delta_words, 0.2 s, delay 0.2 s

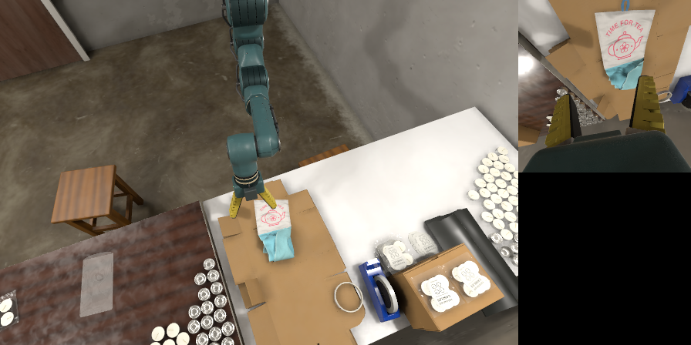R -41 796 291, 8 94 -34, 97 0 23, 92. Base. Camera 1703, -3 88 47, 100 3 0

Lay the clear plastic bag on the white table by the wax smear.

R left 33 up 4 away 26 cw 2
